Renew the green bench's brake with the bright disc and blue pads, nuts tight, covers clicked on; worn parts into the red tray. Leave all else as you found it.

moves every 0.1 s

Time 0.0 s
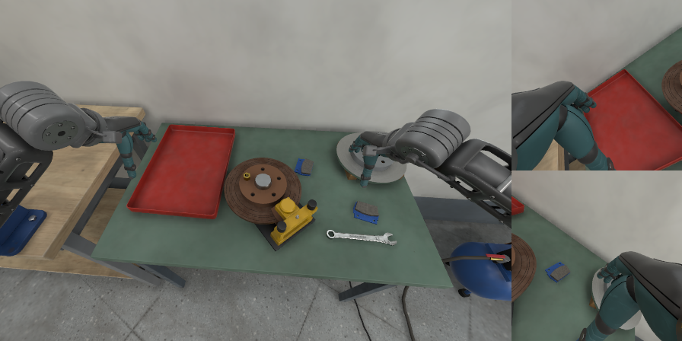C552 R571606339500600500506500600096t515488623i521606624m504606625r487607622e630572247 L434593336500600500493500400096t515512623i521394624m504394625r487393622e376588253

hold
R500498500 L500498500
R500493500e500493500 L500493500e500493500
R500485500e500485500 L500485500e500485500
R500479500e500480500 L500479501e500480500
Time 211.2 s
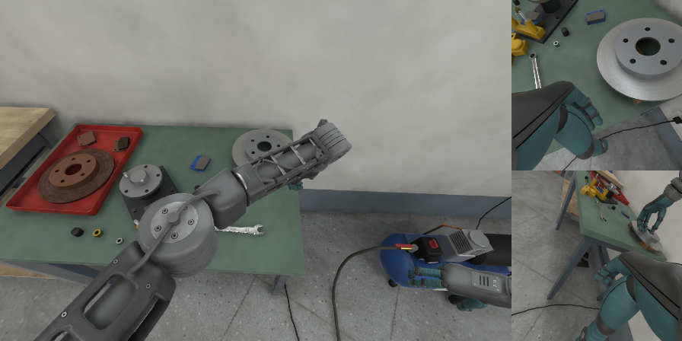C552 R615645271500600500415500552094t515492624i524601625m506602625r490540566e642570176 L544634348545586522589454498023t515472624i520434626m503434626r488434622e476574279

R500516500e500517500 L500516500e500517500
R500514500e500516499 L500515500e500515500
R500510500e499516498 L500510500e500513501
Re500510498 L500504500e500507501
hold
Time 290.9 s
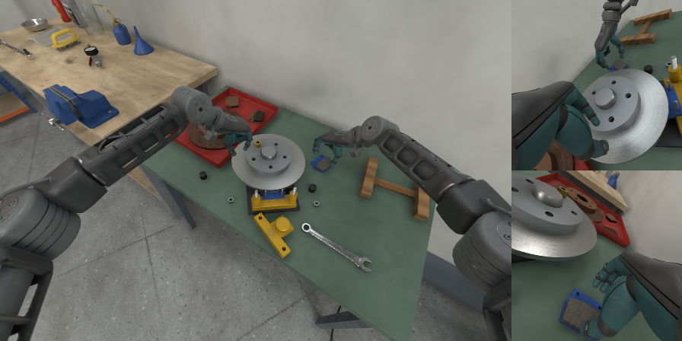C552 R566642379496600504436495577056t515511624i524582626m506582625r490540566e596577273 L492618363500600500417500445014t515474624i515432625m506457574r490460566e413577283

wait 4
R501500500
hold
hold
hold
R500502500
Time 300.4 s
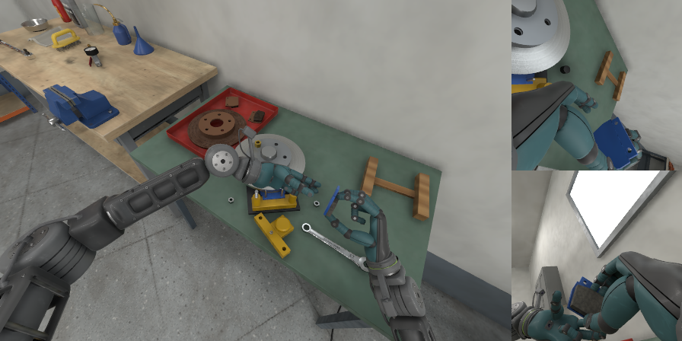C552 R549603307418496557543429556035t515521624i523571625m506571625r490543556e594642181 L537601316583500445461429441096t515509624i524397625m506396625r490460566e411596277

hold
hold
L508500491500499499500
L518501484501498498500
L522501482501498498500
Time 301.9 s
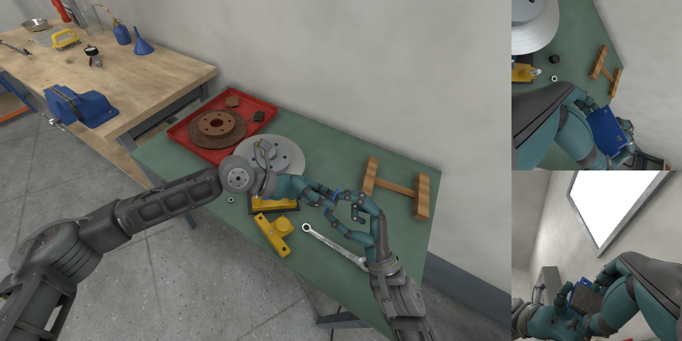C552 R549603307418496557543429556035t516521624i523571625m506571625r490543556e594642181 L546601309585499447461431439080t515501625i524406625m506406625r490460566e414597278

Lt500497500i500504500m501505500
Lt500502500i500499500m501505500
Li500499500m500501500
Lt500490501i500505501m500504500r500500499
Lt501477500i499512501m500510499r500500497
Lt501469498i499516500m500515498
Lr500500497
Li499516500m500515498r500500497
Rt502526493
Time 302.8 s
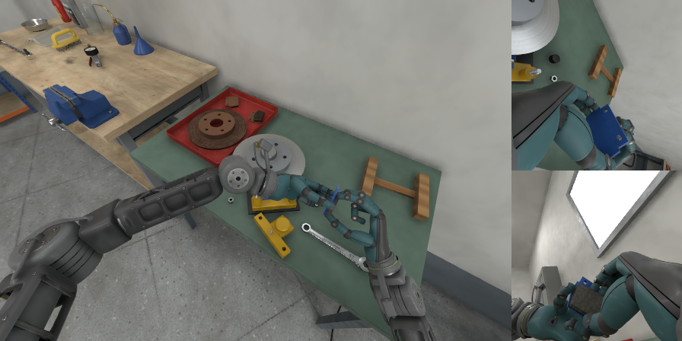C552 R549603307418496558543429556035t516521624i523571625m506571625r490543556e594642181 L546601309585499447461431439074t514498625i524408626m506409625r490460562e414597278

Lr500500497
hold
Lt503471498r500499497
hold
hold
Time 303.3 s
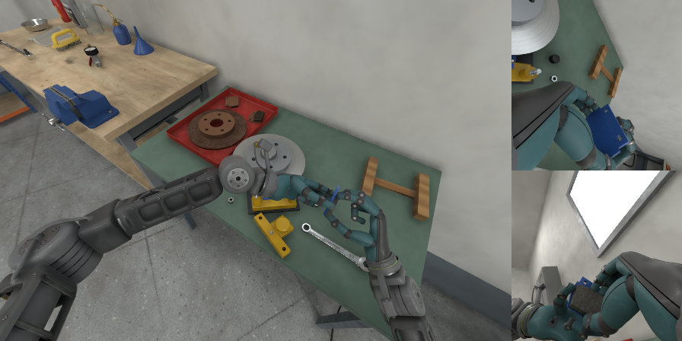C552 R549603307418496558543429556035t515521624i523571625m506571625r490543556e594642181 L546601309585499447461431439074t515498625i524408626m506409625r490459557e414597278

L499500501r500499499
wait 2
Rt501520495i499490498m500491497 L500500501r500499499
Rt500507499i500497499m500497499
Rt500499500i500501500m500501500
Rt500497500i500503500m500503500
R500500500t500496500i500505500m500505500
Rt500493500i500508500m500508500r500498504
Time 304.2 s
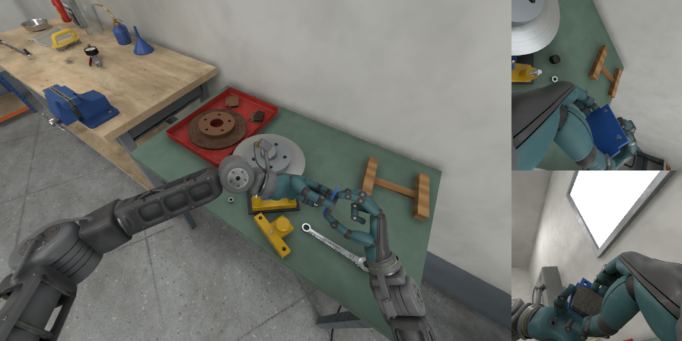C552 R549603307418496557543429556042t515517624i523575625m506575625r490543556e594642181 L546602309585499447461431439074t515498625i524408626m506409625r490457556e414597278

Rt500495500i500505500m500505500r500497506
Rt500498500r500498508
hold
Rt500501500r500500504
hold
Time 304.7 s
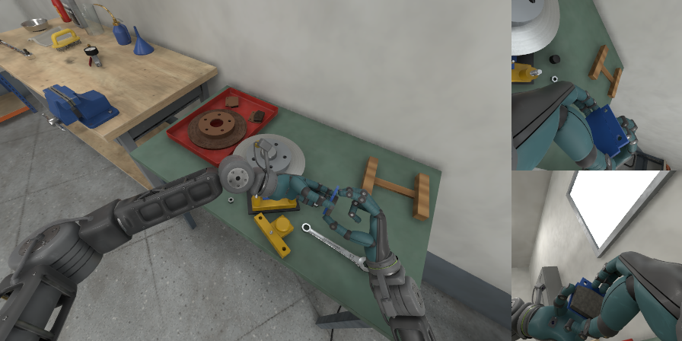C552 R549603307418496557543429556051t515513624i523580625m506580625r490540565e594642181 L546602309585499447461431439074t515498625i524408626m506409625r490457556e414597278

hold
Rr500500501e493503499
Re486505498
Re482506498 Lt504472498
Re480506499
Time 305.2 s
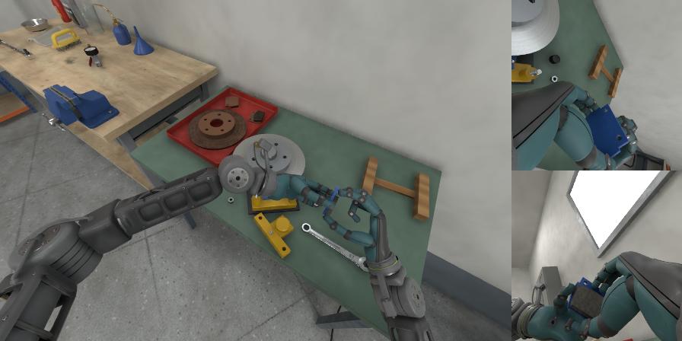C552 R549603307418496558543429556051t515514624i523580625m506580625r490540566e589644181 L546602309585499447461431439074t515498625i524408626m506409625r490457556e414597278

Re478507499
Re476507500
R500500500e473506501
R507500495499500499500e478503496 L492499505
R519501488498500498500 L481500513500501501500
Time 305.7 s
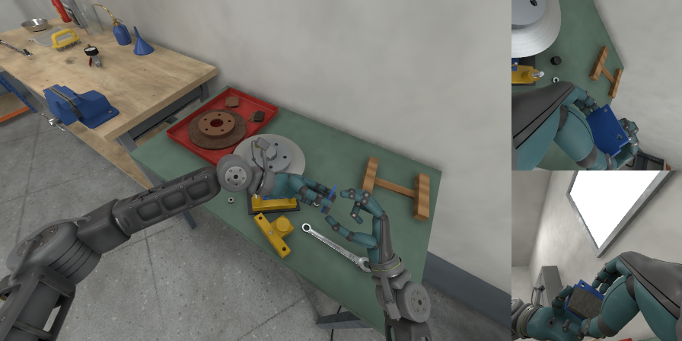C552 R551603305418497558542429557051t515514624i523580625m506580625r490540566e576647180 L544601311584499446461431439074t516498625i524407625m506409625r490457556e414597278

R527501487494501492500e527491484 L478502518504506506500t501472498
R529500493487501483500e563480487 L484503520510515511500
R530498500482501476500e581468495 L491502521514521514500
R529496503481501475500e580459502 L493502521514523516500
R526496503481501475500e568458508 L492503519514523517500
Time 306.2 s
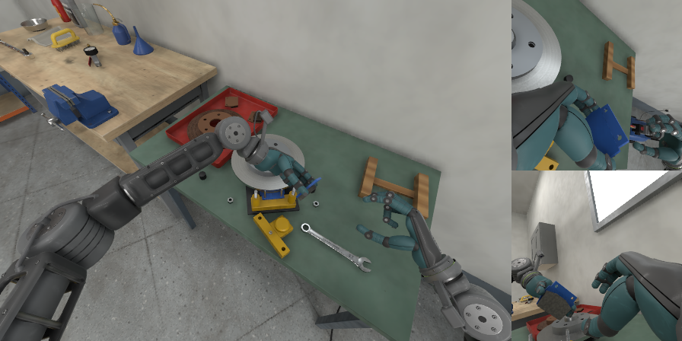C552 R567604303426542553517436575051t515514624i523580625m506580625r490540566e607634176 L535605321560530426457433439074t515498625i524407625m506409625r490457556e422589283

R524498502480501475500 L491504518515523517500
R526499503480502475500 L491504518515523516500
R526499504481502475500 L492504518515523515500
R525499503481502475500 L492505517517523512500
R524499503481502475500 L492505516520523509500
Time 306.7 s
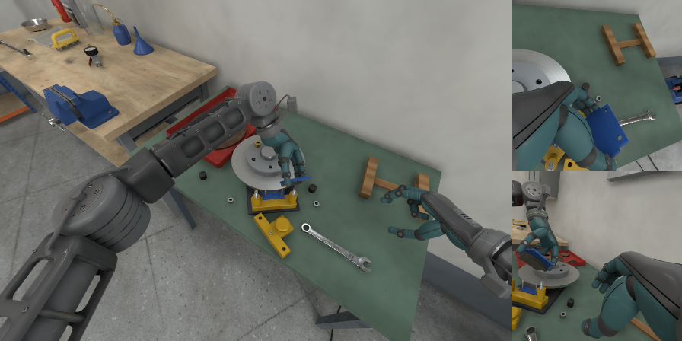C552 R581605303459586531495464593051t515514624i523580625m506580625r490540566e632611187 L529609330514563424448439440074t515498625i524407625m506409625r490457556e444574288

R524500503481501475500 L491505515521522504500
R523500504480501475500 L490505515521522499500e497492500
R520501504482501477500 L490505514521522495500e487497501
R518500503486501481500 L490505513521522494500e482501501
R512501501491501488500 L490505512520522493500
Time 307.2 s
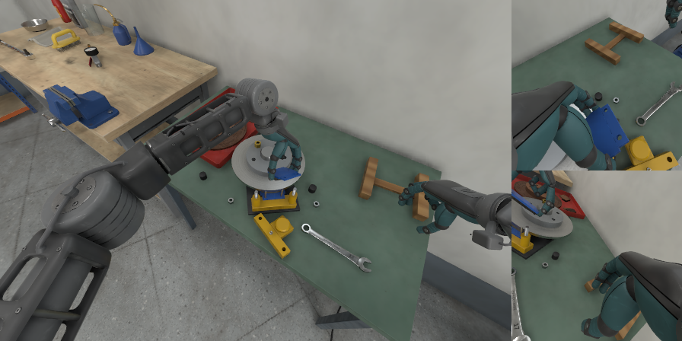C552 R594606304498600502489498599051t515514624i523580625m506580625r490540566e645568201 L523613339492589454422466448074t515498625i524407625m506409625r490457556e442571288

R505500500 L489505512520522493500
L489505512521522493500
L488506512521522492500
L489509511520522491500
R500500500500500499500 L491514509518522490500
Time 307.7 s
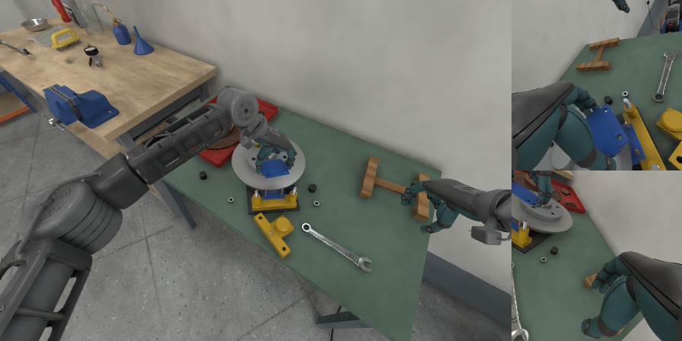C552 R594606304500600500490500599051t515514624i523580625m506580625r490540566e645562202 L517617346496600494403494478074t515498625i524408626m506409625r490457556e430577287

L493520505514519490500
L496524502509513491500e486520494
L498520500504508494500
L500509500
hold
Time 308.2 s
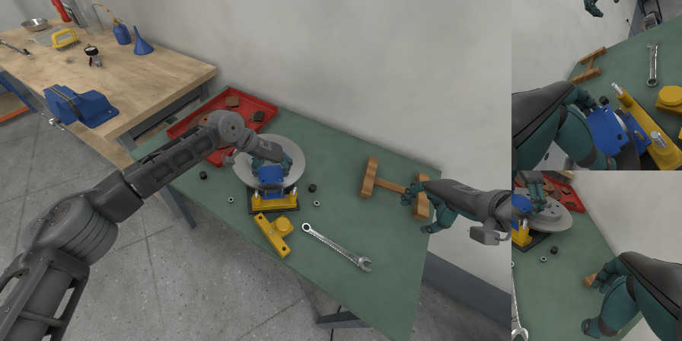C552 R594606304501600500490500599051t515514624i523580625m506580625r490540566e645561202 L516627348507600506400507496074t516498625i524408626m506410625r490457556e424586284

hold
hold
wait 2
R499500500 L500498500
hold
hold
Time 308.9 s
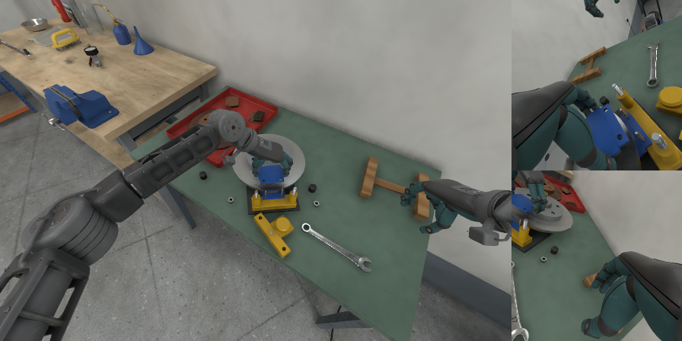C552 R594606304501600500490500599051t515514624i523580625m506580625r490540566e645561202 L516626348507600505400507496074t516498625i524408626m506410625r490457556e425586285

hold
L502504495499500501500
L504509490497500502500
L505512489496500503500
L504511491497500502500
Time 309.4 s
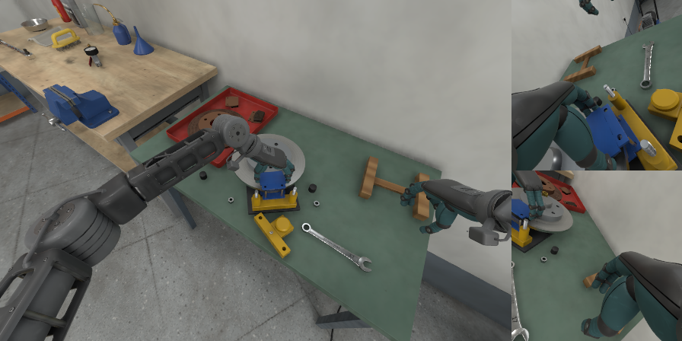C552 R594606304501600500490500599051t515514624i523580625m506580625r490540566e645561202 L518630344504600501400504495074t516498625i524408626m506410625r490457556e425587284

L502507496498500501500
L500502499
hold
Lt500472499
hold
L500501500
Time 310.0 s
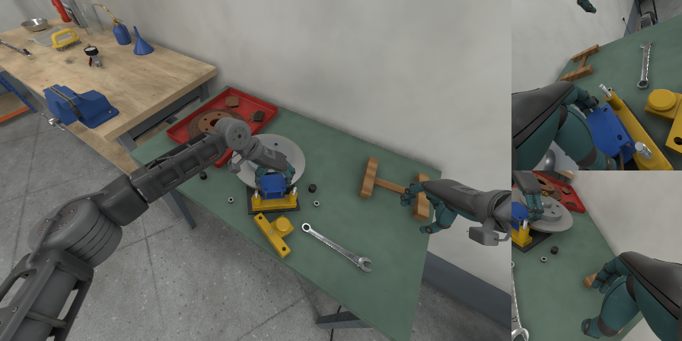C552 R594606304501600500490500599051t515514624i523580625m506580625r490540566e645561202 L518632343503600500400503495075t515498625i524408626m506410625r490457556e426588284

L500503500
L500504501
L500504501
L500504500
L500504500
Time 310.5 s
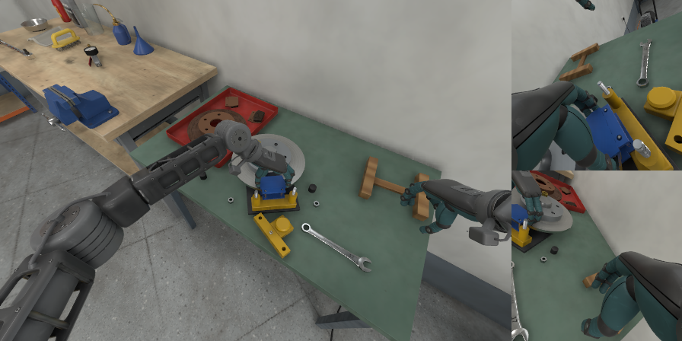C552 R594606304501600500490500599051t515514624i523580625m506580625r490540566e645561202 L518634343503600500400503495075t515498625i524408626m506410625r490457556e426589284

L500500500
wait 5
Lt501477499i499512500m500511499
Lt500491501i499504501m500504500
Lt500501500i500499500m500499500
Lt500503500i500497500m500497500
Lt500504500i500495500m500495500
Lt500508499i500493500m500489500r500502504
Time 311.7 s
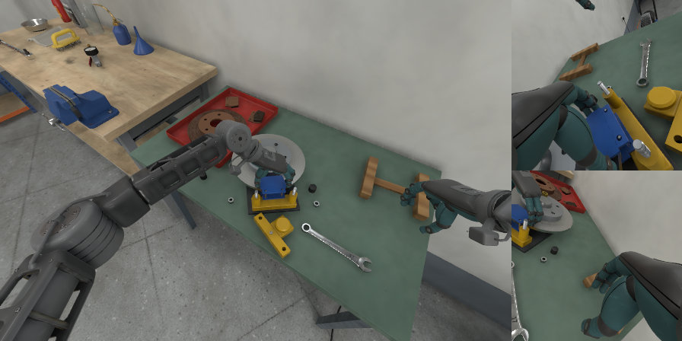C552 R594606304501600500490500599051t515514624i523580625m506580625r490540566e645561202 L518634343503600500400503495082t515502625i524404626m506406625r490457556e426589284

Lt500506500m500492500r500501505
Lr500501506
Lr500501506
Lr500501505
hold
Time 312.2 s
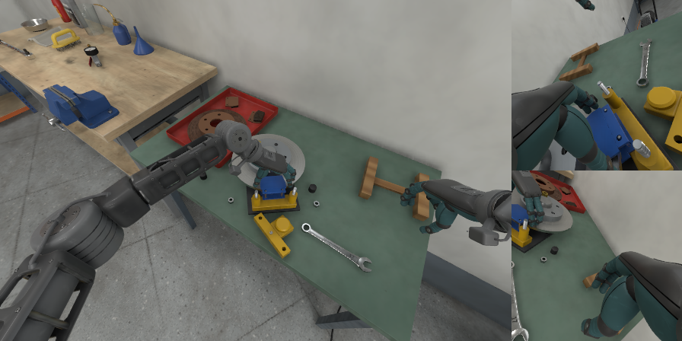C552 R594606304501600500490500599051t515514624i523580625m506580625r490540566e645561202 L518634343503600500400503495094t515508624i524399625m506399625r490460564e426589284

hold
hold
hold
L500501500
hold
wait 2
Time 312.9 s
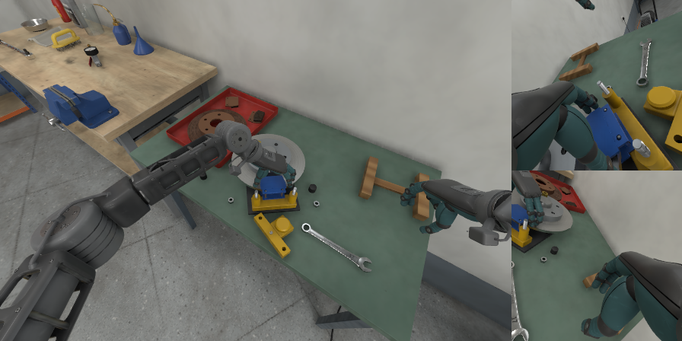C552 R594606304501600500490500599051t515514624i523580625m506580625r490540566e645561202 L518634343503600500400503495094t515508624i524399625m506399625r490460566e426589284

L500487500500499500500t501501500i500499500m500499500
L500473500500498500500
L500461500500496500500
L500458497500493501500
L502466483500488501500
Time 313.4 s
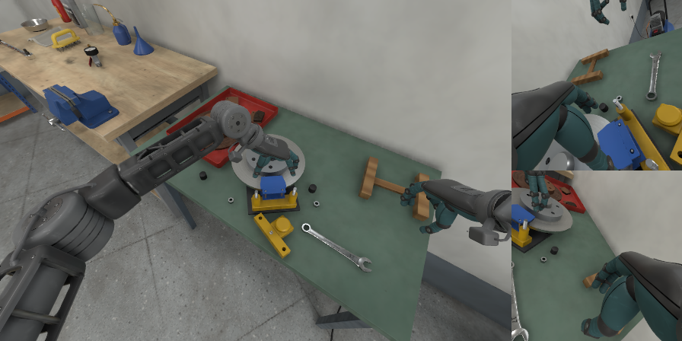C552 R594606304501600500490500599051t515514624i523580625m506580625r490540566e645561202 L518617342502600501401502486096t515509624i524398625m506398625r490460566e424583285

L504481467499484501500e474486496
L504498458499482501500
L504510455499483501500
L505516454499484501500
L505520456499484501500
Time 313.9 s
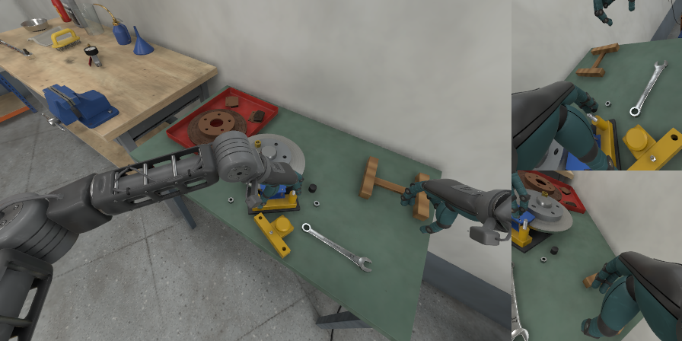C552 R594606304500600500490500599051t515514624i523580625m506580625r490540566e645561202 L520619319500600501410500456096t515509624i524398625m506398625r490460566e412579282

L504529468499486500500
L502538481499489500500
L501537492499493500500
L500530497500497500500
L500517500e501504499
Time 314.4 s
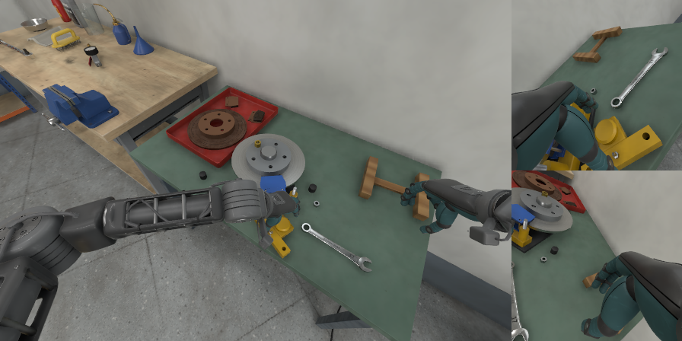C552 R594606304501600500490500599051t515514624i523580625m506580625r490540566e645561202 L521636311500600500417500444096t516509624i524398625m506398625r490460566e411587280

hold
hold
hold
L500510500
L500520500500499500500
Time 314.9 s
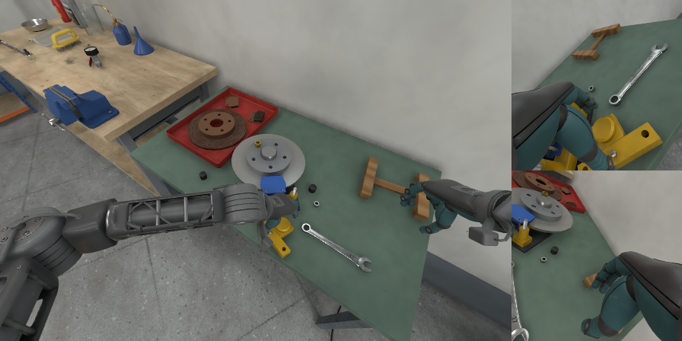C552 R594607304501600500490500599051t515514624i523580625m506580625r490540566e645561202 L521640311500600500417500444096t516509624i524398625m506398625r490460566e411588280

L500525499
L500522500
L500513500
L500504500
hold
Lt499495500i500504500m500505500
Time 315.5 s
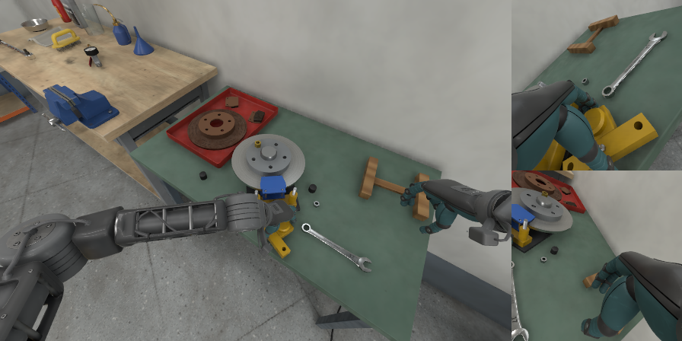C552 R594606304501600500490500599051t515514624i523580625m506580625r490540566e645561202 L521647311500600500418500443096t516509624i524398625m506398625r490460566e411592279

hold
Lt500495500i500504500m500505500
Lt500495500i500504500m500505500
Lt500495500i500504500m500505500
Lt500495500i500504500m500505500
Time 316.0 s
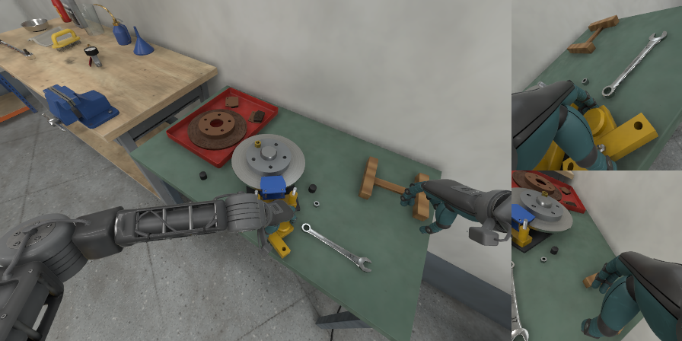C552 R594606304501600500490500599051t515514624i523580625m506580625r490540566e645561202 L521647311500600500418500443079t515500624i524405626m506406625r490460566e411592279

Lt500495500i500499500m500501500
Lt500493501i500502500m500503500
Lt501479500i499510501m500510500r500500498
Lt502466497i499517501m500518498r500500497
Lt502463496i499518501m500520498
Lt502462495i499519500m500520497r500500497
Lr500500497
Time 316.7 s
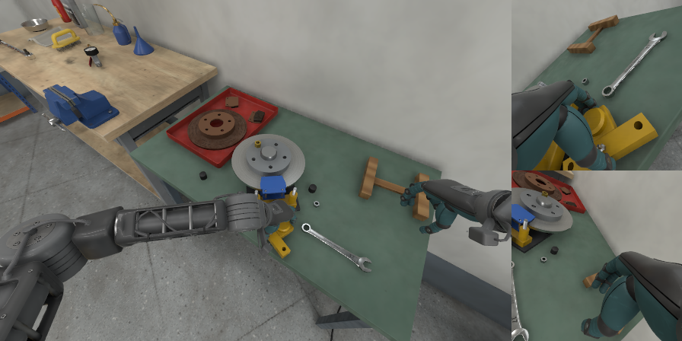C552 R594606304501600500490500599051t515514624i523580625m506580625r490540566e645561202 L521647311500600500418500443075t515497625i524407626m507407625r490459562e411592279

hold
Lr500500497
L500498500
L500485500500498500500
L500468501500495500500r500499498
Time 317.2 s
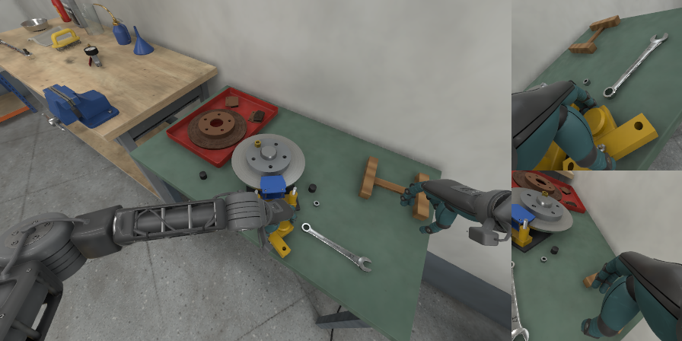C552 R594606304501600500490500599051t515514624i523580625m506580625r490540566e645561203 L521643311500600499419500441075t515497625i524407626m507407625r490459558e411592279

L501451503500488500500e502479507
L501443505500481500500e505477508
L500449513501474500500r500499499e512478509
L499462523500470500500e517482509
L497474532500468500500e523486509
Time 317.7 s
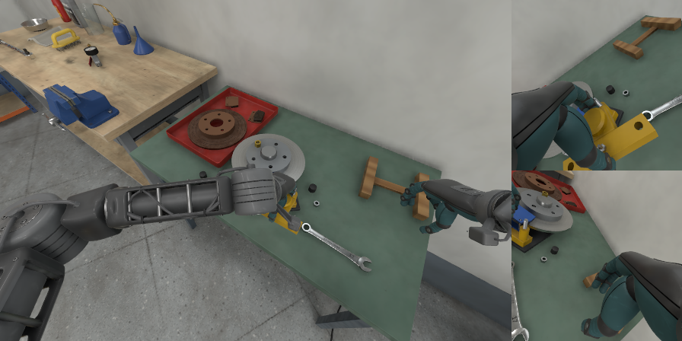C552 R594606304501600500490500599051t515514624i523580625m506580625r490540566e645561203 L520620318500600499452500412075t515497625i524407626m507407625r490458556e416581283

L497480537500467500500e524489508
L496483542500467501500e529488508
L496484544500469501500e531488507
L497490538501476500500e524493504
L497499527501483500500e517498502
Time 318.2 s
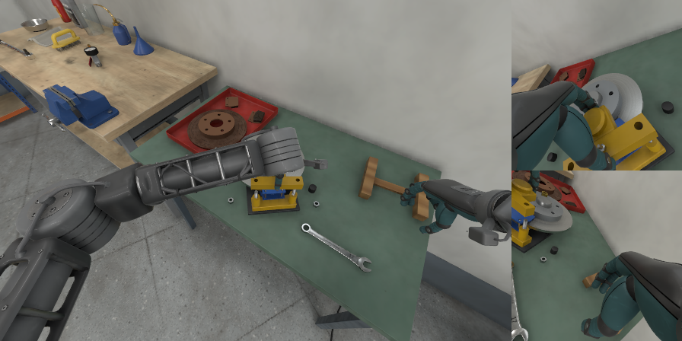C552 R594606304501600500490500599051t515514624i523580625m506580625r490540566e645561202 L518614339500600500504500400075t515497625i524407626m507407625r490458556e430576287

L498502514500491500500e510500501
Le502500500
hold
hold
L500507494
L500515488
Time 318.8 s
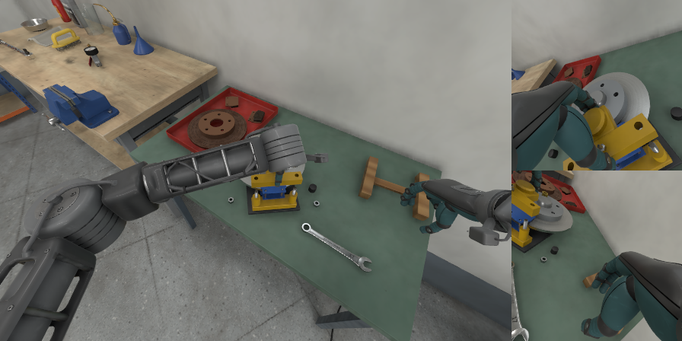C552 R594606304501600500490500599051t515514624i523580625m506580625r490540566e645561202 L518615340501600500509500400075t515497625i524407626m507407625r490458556e432577287

L500512490499500499500
hold
L500498501
L500498501
hold
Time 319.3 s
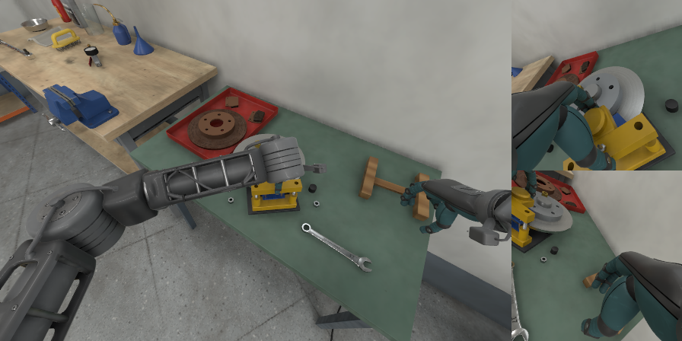C552 R594606304501600500490500599051t515514624i523580625m506580625r490540566e645561202 L518619338501600499509499400075t515497625i524407626m507407625r490458556e431579287

L500500500
L500503501
L500504501
L500504501
L500503501
